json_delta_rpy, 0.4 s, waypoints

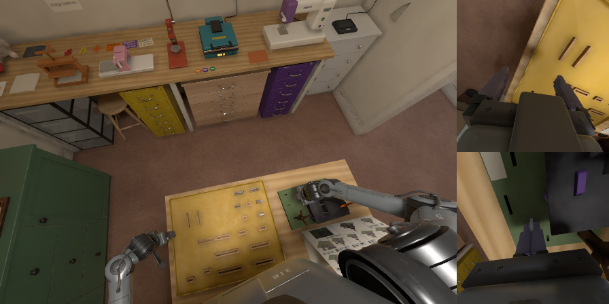R 159 -428 61, 0 0 -100, -99 12 0, 5. L 241 300 158, 0 0 -100, 7 -100 0, 93. Base. Head -23 69. Camera 211 -22 1051, 33 -14 -93, -39 -92 0

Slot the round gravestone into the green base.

{"right": {"position": {"x": 0.0, "y": 0.3, "z": -8.2}, "grip": 0.00}, "base": {"forward": -0.1, "left": 0.2, "turn_left": 0.0}}
